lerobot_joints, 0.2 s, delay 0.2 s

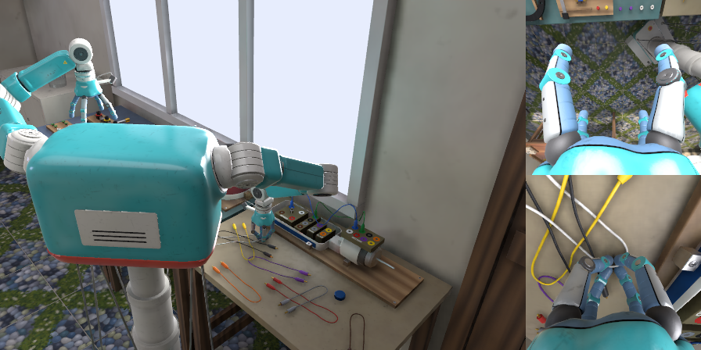R joints 41 54 -75 94 61 -62 132, 383 -315 13, 0 1 -100, 18 -98 -1, 7, tips 0 -10 124, 11 0 123, 0 11 123, -11 0 123. L joints 78 62 -41 108 -77 115 -24, 406 260 474, 1 0 -100, 0 -100 0, 126, tips 0 73 123, 73 0 123, 0 -73 123, -73 0 123. Torso joints 570. Base. Camera -930 -368 1046, 86 4 -50, 5 -100 2
{"right_j1.pos": 40.5, "right_j2.pos": 54.5, "right_j3.pos": -75.2, "right_j4.pos": 94.0, "right_j5.pos": 60.7, "right_j6.pos": -61.8, "right_j7.pos": 132.1, "right_grip.pos": 6, "right_thumb_x.pos": 0.0, "right_thumb_y.pos": -9.6, "right_thumb_z.pos": 123.6, "right_index_x.pos": 10.7, "right_index_y.pos": 0.0, "right_index_z.pos": 123.5, "right_middle_x.pos": 0.0, "right_middle_y.pos": 11.1, "right_middle_z.pos": 123.5, "right_ring_x.pos": -11.2, "right_ring_y.pos": 0.0, "right_ring_z.pos": 123.5, "left_j1.pos": 78.3, "left_j2.pos": 62.2, "left_j3.pos": -41.4, "left_j4.pos": 108.1, "left_j5.pos": -76.7, "left_j6.pos": 115.1, "left_j7.pos": -24.0, "left_grip.pos": 100, "left_thumb_x.pos": 0.0, "left_thumb_y.pos": 72.7, "left_thumb_z.pos": 123.1, "left_index_x.pos": 72.8, "left_index_y.pos": 0.0, "left_index_z.pos": 123.1, "left_middle_x.pos": 0.0, "left_middle_y.pos": -72.8, "left_middle_z.pos": 123.1, "left_ring_x.pos": -72.8, "left_ring_y.pos": 0.0, "left_ring_z.pos": 123.1, "t1.pos": 570.0, "forward.pos": 0.0, "left.pos": 0.0, "turn_left.pos": 0.0}

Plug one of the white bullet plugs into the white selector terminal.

{"right_j1.pos": 40.3, "right_j2.pos": 54.2, "right_j3.pos": -75.4, "right_j4.pos": 93.4, "right_j5.pos": 60.7, "right_j6.pos": -61.5, "right_j7.pos": 131.8, "right_grip.pos": 0, "right_thumb_x.pos": 0.0, "right_thumb_y.pos": -1.0, "right_thumb_z.pos": 123.3, "right_index_x.pos": 0.9, "right_index_y.pos": 0.0, "right_index_z.pos": 125.1, "right_middle_x.pos": 0.0, "right_middle_y.pos": 3.8, "right_middle_z.pos": 122.8, "right_ring_x.pos": -3.5, "right_ring_y.pos": 0.0, "right_ring_z.pos": 123.2, "left_j1.pos": 78.4, "left_j2.pos": 62.0, "left_j3.pos": -41.5, "left_j4.pos": 107.9, "left_j5.pos": -76.8, "left_j6.pos": 115.1, "left_j7.pos": -24.1, "left_grip.pos": 100, "left_thumb_x.pos": 0.0, "left_thumb_y.pos": 72.7, "left_thumb_z.pos": 123.1, "left_index_x.pos": 72.8, "left_index_y.pos": 0.0, "left_index_z.pos": 123.1, "left_middle_x.pos": 0.0, "left_middle_y.pos": -72.8, "left_middle_z.pos": 123.1, "left_ring_x.pos": -72.8, "left_ring_y.pos": 0.0, "left_ring_z.pos": 123.1, "t1.pos": 569.8, "forward.pos": 0.0, "left.pos": 0.0, "turn_left.pos": 0.0}
